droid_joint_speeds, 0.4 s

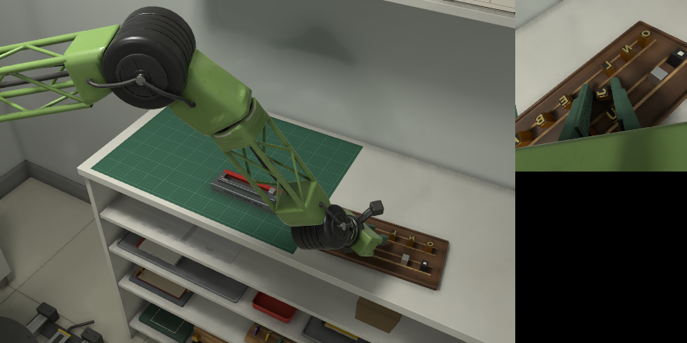R joints 19 71 76 -69 -33 -140, 1151 -240 24, 75 28 -59, 35 -94 0, 30. Torso joints 814. Base. Camera 664 -961 924, 20 73 -65, 97 -25 1

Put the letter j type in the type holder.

[0.00, 0.00, 0.01, 0.04, 0.01, -0.02, 1.00, 0.000, 0.000, 0.000, 0.000]
